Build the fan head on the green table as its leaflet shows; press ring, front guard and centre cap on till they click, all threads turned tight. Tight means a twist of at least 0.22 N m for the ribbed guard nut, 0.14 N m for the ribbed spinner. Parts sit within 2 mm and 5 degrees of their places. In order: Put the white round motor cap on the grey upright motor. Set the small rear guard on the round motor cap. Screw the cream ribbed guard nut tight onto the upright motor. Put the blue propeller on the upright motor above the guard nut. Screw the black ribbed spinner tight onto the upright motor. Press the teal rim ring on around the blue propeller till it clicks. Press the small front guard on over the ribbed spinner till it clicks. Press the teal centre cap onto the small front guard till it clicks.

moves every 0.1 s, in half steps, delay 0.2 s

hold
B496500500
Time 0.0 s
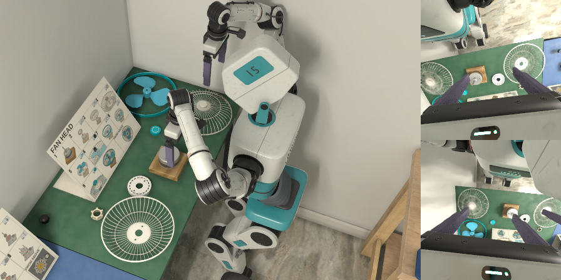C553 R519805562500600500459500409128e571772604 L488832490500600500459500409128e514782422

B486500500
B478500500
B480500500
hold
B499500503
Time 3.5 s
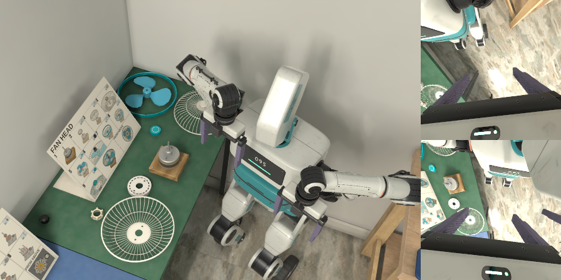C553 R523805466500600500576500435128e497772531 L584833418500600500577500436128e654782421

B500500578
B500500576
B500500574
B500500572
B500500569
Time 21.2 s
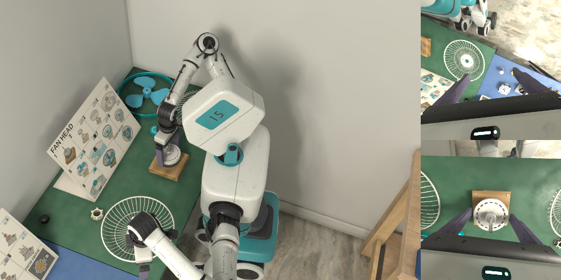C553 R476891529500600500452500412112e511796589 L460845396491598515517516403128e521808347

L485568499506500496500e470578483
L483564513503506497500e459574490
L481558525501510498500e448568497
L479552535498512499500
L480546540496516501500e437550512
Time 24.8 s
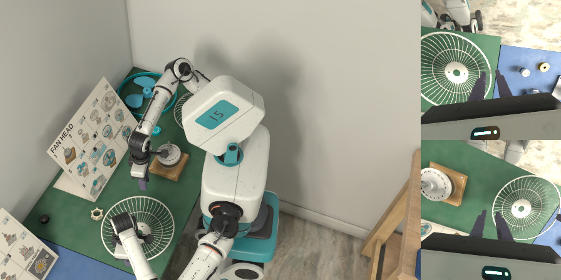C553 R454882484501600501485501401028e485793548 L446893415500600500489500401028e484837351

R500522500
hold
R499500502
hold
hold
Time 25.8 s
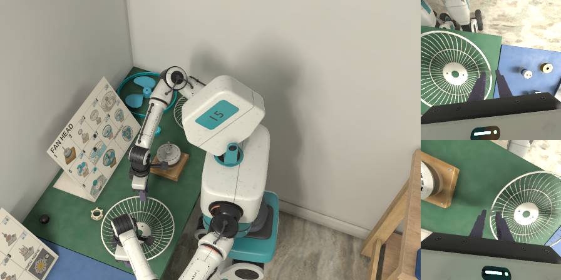C553 R454897482500600500489500401028e481799546 L446897415500600500489500401028e484838351

hold
hold
R500500500500500500472 L500500500500500500472
hold
hold
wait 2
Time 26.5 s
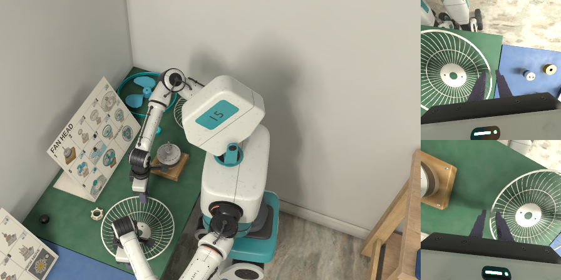C553 R454900482500600500489500401028e480801545 L446900415500600500489500401028e484839351

R501500503
hold
hold
R501474503 L499474497
R501444503e518474504 L499446497
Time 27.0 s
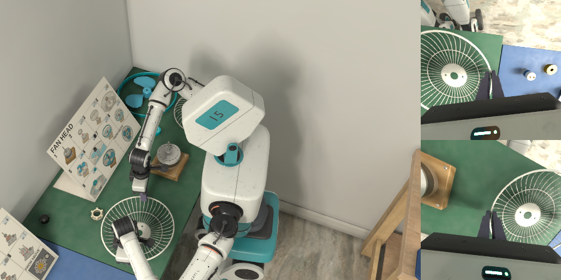C553 R454900482500600499488499401007e480801546 L446900416500600501488501401007e484839351

R501422504e523466506 L499422497
R502410505e525466508 L499410497
R504406508e526468511 L499404502
R507408517e528470516 L503406510
R512420538e533472533 L512416532
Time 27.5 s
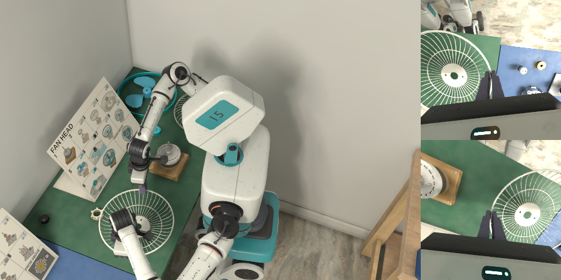C553 R454884482499600499488499401007e484794548 L446885416500600501488501401007e483835352

R519434562e537476551 L519432555e460452541
R526454579e541484567 L523452574e458446549
R529470588e542492574 L527468581e456452555
R530480593e546500575 L528480586e455458563
R531486593e547506573 L529484588e456462567
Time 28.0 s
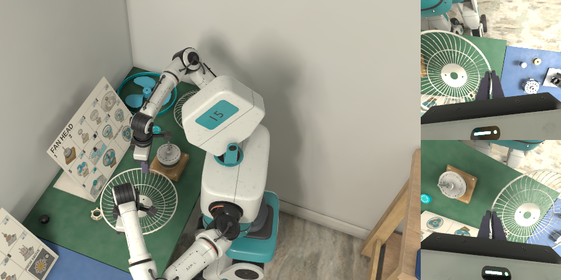C553 R457864494499600498488498401007e494787560 L450864428500600501488501401007e473824361

R533488596e549510572 L529486588e458464574
R531488595e553514569 L529486588e463462578
R531488595505500498500e554520563 L530486586e470464583
R531488593e558524560 L530486586e475466585
R531488595e558530558 L530486586e480466588
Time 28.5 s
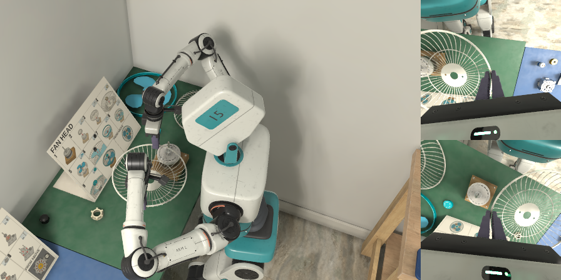C553 R466860519499600498488498401007e509790582 L458860453500600501488501401007e462813380

R531488595e558534554 L531486589e486466590
R531488595e557536549 L529488588e492470592
R530488593e557540545 L530488586e498472592
R530488593e554542540 L528488584e505476590
R528494586e548542533 L528494579e507482585
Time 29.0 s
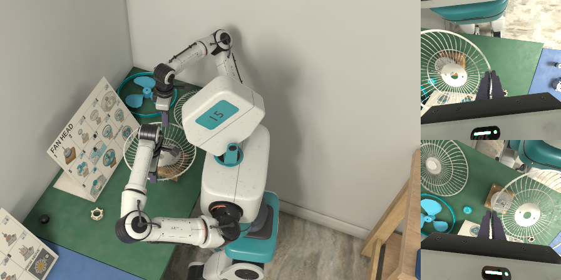C553 R474856544499600498488498401007e526800599 L466856478501600501488501401007e457805404

R520516560 L518518553497500501500e502496556
R509540530 L509542524
R501554511 L501556504
R501556504 L499558497
R501552504 L499552496
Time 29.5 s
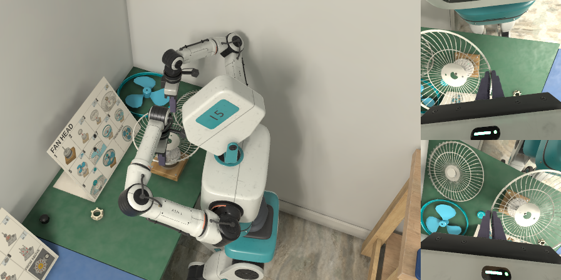C553 R480858561499600498488498401007e537811607 L472858495500600501488501401007e457802422

R499544502 L499544496
R499524502 L500526494
R499508502
hold
hold
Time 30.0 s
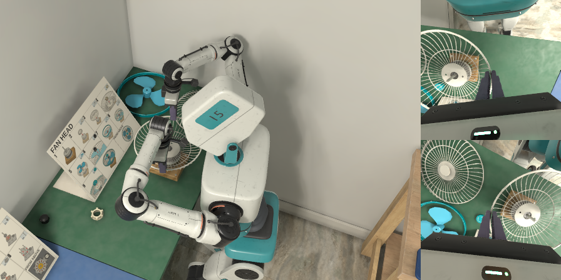C553 R480871562500600499488499401007e538817610 L472871496501600501488501401006e454808422

hold
R497502501 L499504496
R498504499 L500506494
R498508499 L500508494
R497510501 L499510496
R497510501 L499512496
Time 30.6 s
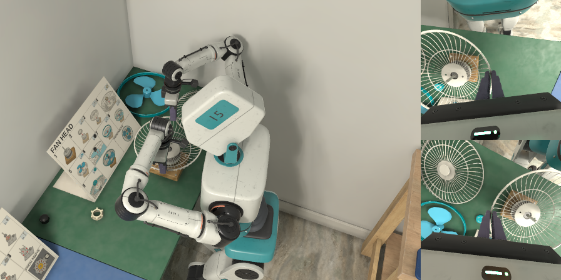C553 R480872562500600499488499401007e537817610 L472872496500600501488501401006e454808422

R499510502 L499512496
R499510502 L499512496
R499510502 L499512496
R498512499 L499512496
R498512499 L499512496
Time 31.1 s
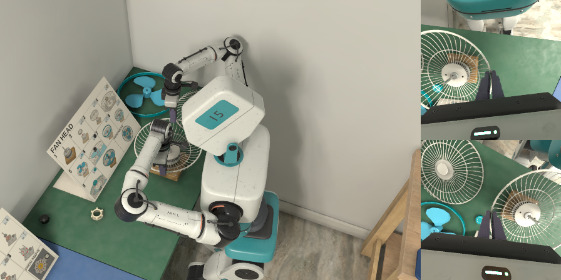C553 R480875562500600499488499401007e537818610 L472874496500600501488501401006e453810422

R499510502 L499510496
R499508502 L499510496
R499506502
Re499492497
L499504496
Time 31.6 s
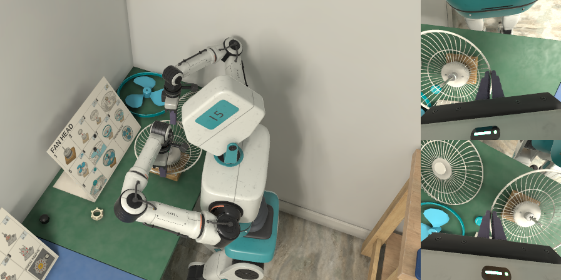C553 R480878562500600499488499401007e537819610 L472878496500600501488501401006e453811422

hold
R499502502502498501517 L499504496496498501518
L499502496
R497500501 L499500496
R498498499
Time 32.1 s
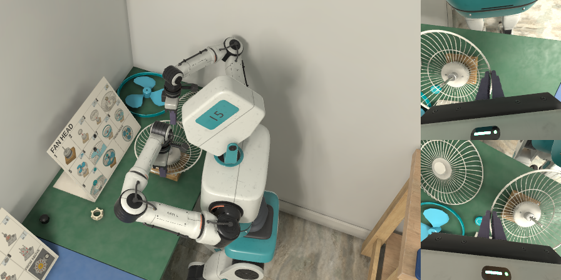C553 R480878562500600499488499401007e538819610 L472878496500600501488501401006e453811422

L500498500500500500500
hold
L500500500
hold
hold
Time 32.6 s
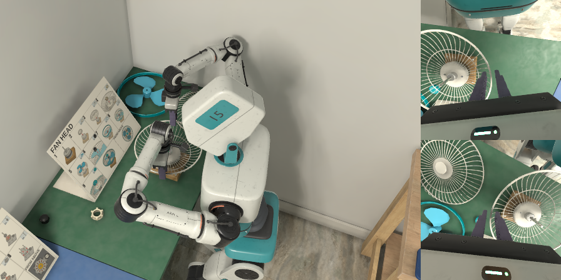C553 R480878562500600500489500401024e538818610 L472877495500600500489500401024e453811422

R500482500 L500482500e507484498
R500462500 L500462500
R500458500 L503458499
R500468500 L501466498
R498482499 L500482500
hold
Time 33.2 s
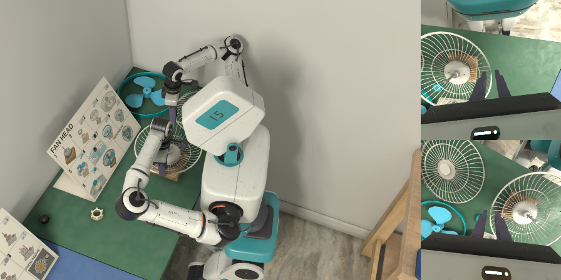C553 R480872562499600500489500401024e537816609 L472872495500600500489500401024e455807422

L500500500
hold
B500500499
B504500489
B510500471
R499500502 B515499455
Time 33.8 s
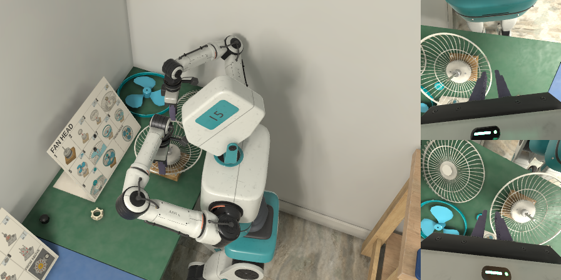C553 R480869562500600500488500401024e537815609 L472869495500600500488500401024e455806422

R501502503 L499500504 B518499449
B517499452
R500500500 L500500500 B512500464
B505500482
R501498498
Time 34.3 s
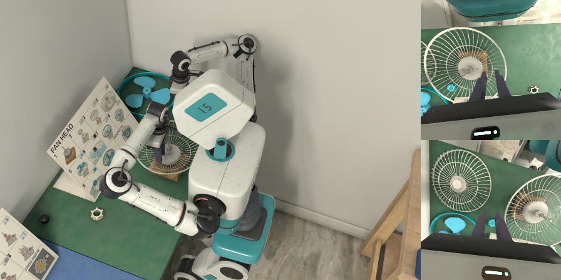C553 R488869575499600500472500404024e551816611 L469869510500600500472500404024e441806439

R499498497
hold
hold
hold
R483492519 L478502484500480500540
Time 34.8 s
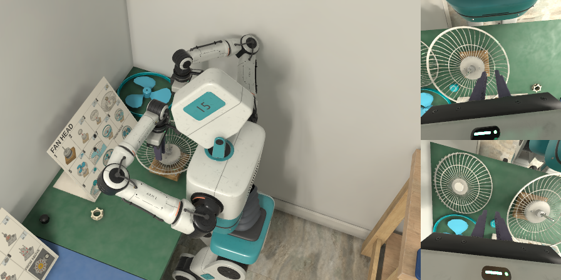C553 R488869575500600500470500404024e554815611 L469869511500600500470500405024e438806443

R463482540 L452506467500458500540
R447476556 L430510451500442500540
R439472568 L419510440500432500540
R436468575e460472488 L413510438500426500540
R434468577 L413510438500424500500
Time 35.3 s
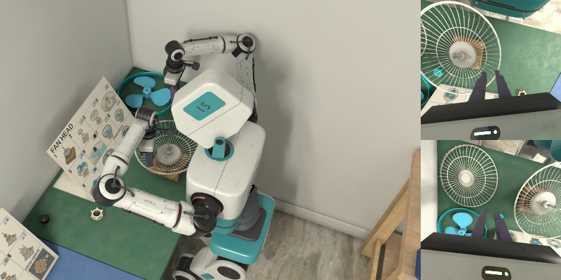C553 R480865585500600499470499404024e550814610 L457870503500600500505500400037e436807433

R432468574502500501500 L413510438500424500500e503504429
R435470571 L413512438497426501500e507504437
R451476557 L413512438497426501500e507508443
R465484539 L413510438500426500500e507510448
R482492521 L413512438500426500500
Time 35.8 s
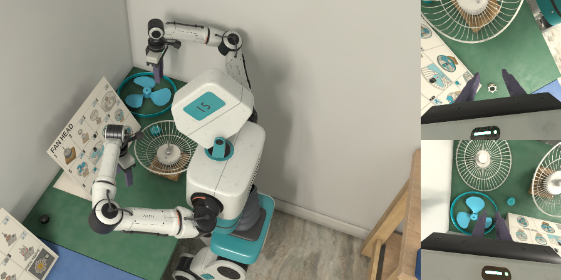C553 R462856605501600499470499404024e536807607 L433874486500600500570500429066e436809412

L415522439499424502500
L427542447497428501500
L440562458499434502500
L465580478499452502500
L489586494499474502500e492526497
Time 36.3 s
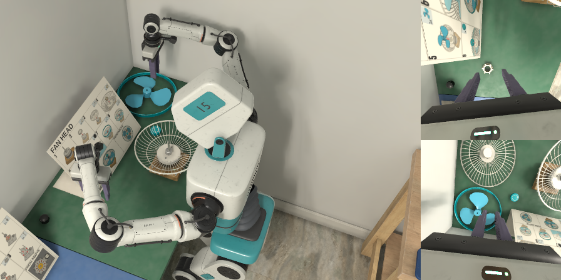C553 R459855609500600500471500404024e531806605 L411881470501600500600499492066e437814400

L500574500499488502500e493520502
R500498500 L502554501
L500528500
L500508500
hold
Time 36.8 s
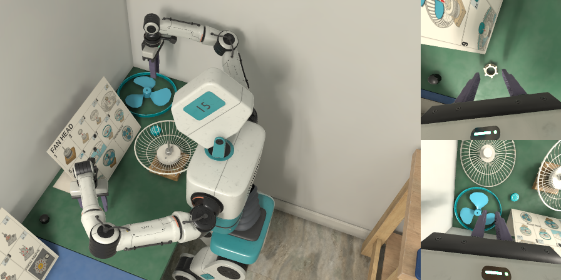C553 R459855609500600500470500404024e532806605 L408900468500600500599500512066e435821399

hold
L499514502
L499530502
L499534502
L500526500
L500514500
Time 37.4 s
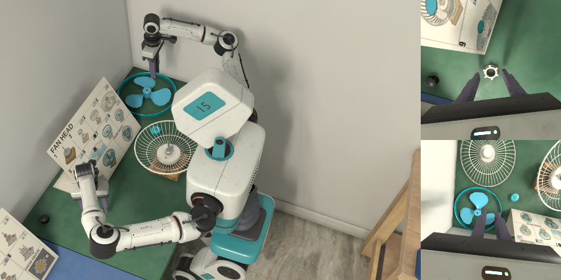C553 R459854609500600500470500404024e531806605 L408904468500600500599500512066e434823399

L500504500
hold
L500500500500500500460
L500500500500500500460
L500500500500500500460
L500500500500500500460
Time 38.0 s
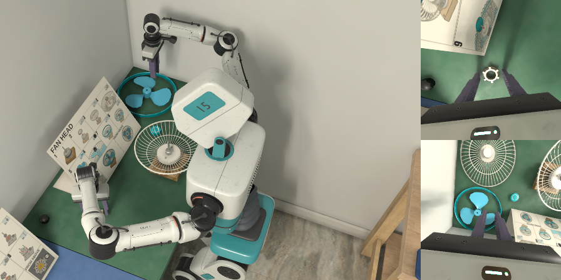C553 R459854609500600500470500404024e531806605 L408908468500600500599500511065e434824400

L500500500500500500490
L500500500500500500490
L500500500500500500490
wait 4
L500472500500498500500
L500440500500496500500
R500500500 L502414501500490500500
L503402503500480500500e514454503
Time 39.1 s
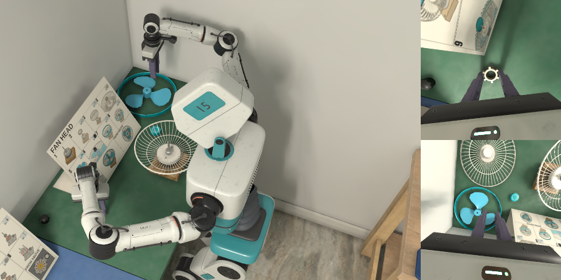C553 R459854609500600500470500404024e531806605 L408905468500600500599500512046e434824399

L518402517500468500500
L540414533499456497500
L559436550499448497500
L569458564500442500500
L576472568500440500500
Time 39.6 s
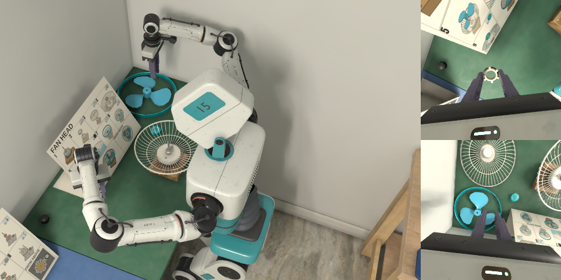C553 R459854609500600500470500404024e531806605 L412880472500600500593500536046e437812401

L580478570501440498500e510456558
L579480572501442498500e515452562
L579480572500442500500
L580482570500440500500
L580480570503440499500
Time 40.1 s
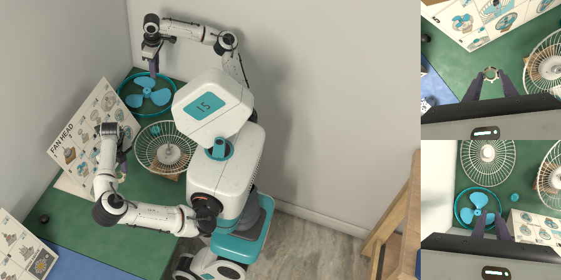C553 R459854609500600500471500404024e531806605 L431872489500600500564500577046e440800416

L579480572503440499500
L579480572500440500500
L580480570500440500500
L578480569502442501500
L576482568503442499500e563470568
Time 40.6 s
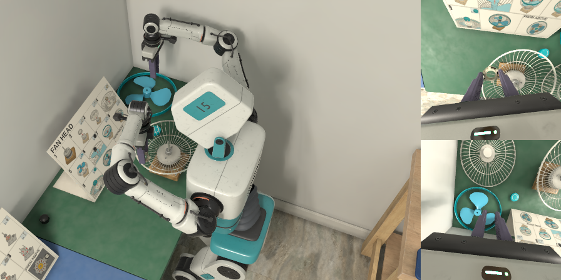C553 R459855609500600500470500404024e531806605 L455866511500600499506501600046e449789437

L571486565501446498500e563478564
L550510545500462500500
L528538524502480501500
L509554510503492499500
L502560501
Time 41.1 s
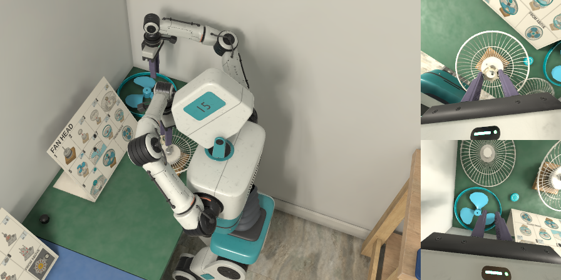C553 R459855609500600500470500404024e531806605 L475863528500600499458501591046e464782455

L498554499
L498544499
L500526500
hold
hold
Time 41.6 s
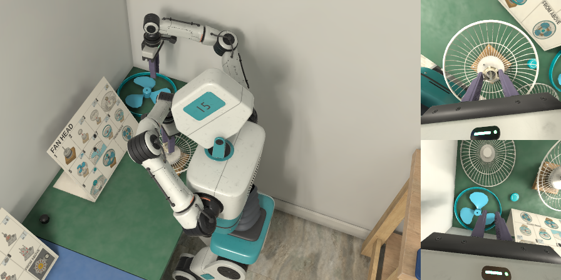C553 R459854609500600500470500404024e531806605 L476877529500600500455500589046e462786459

hold
L500500500
L500502500
L498506499
L498510499
L500510500
L503510499
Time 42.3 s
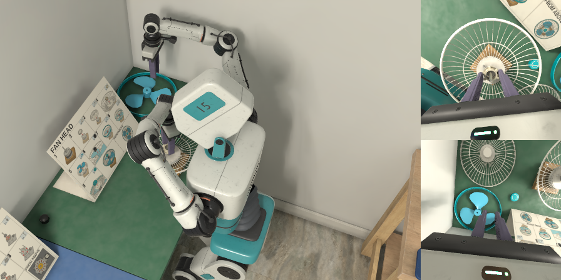C553 R459854609500600500470500404024e531806605 L476880529500600500455500589046e462786459

L501510498
L500510500
L500508500
hold
hold
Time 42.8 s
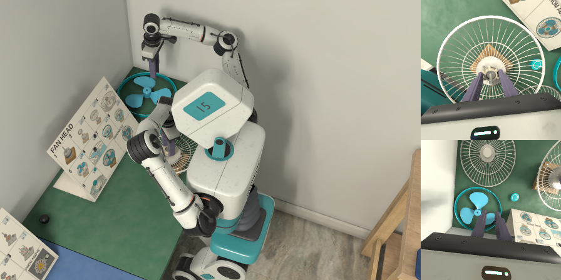C553 R459854609500600500470500404024e531806605 L476883529500600500455500589046e462787460

L500502500500524500500
L500500500500552500500
L500500500500578500500
L500500500500596500500
L500500500500602500500
